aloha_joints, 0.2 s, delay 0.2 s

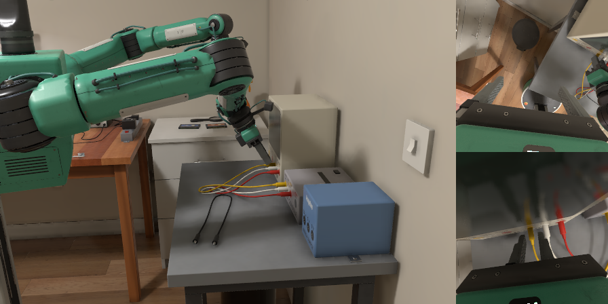R joints 102 8 -116 85 -108 70 -79, 694 2 63, 48 -15 -86, -30 -95 0, 24. L joints 107 42 -93 88 -78 99 -134, 639 255 252, 0 0 -100, 0 -100 0, 110. Torso joints 550. Base. Camera 190 -1093 470, 31 90 -30, 94 -33 -2
[1.873, 0.734, -1.625, 1.529, -1.354, 1.728, -2.336, 1.00, 1.778, 0.139, -2.022, 1.487, -1.883, 1.225, -1.375, 0.22, 0.550, 0.000, 0.000, 0.000]

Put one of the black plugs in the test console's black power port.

[1.874, 0.734, -1.625, 1.528, -1.354, 1.728, -2.336, 1.00, 1.828, 0.148, -2.004, 1.603, -1.826, 1.382, -1.115, 0.22, 0.550, 0.000, 0.000, 0.000]
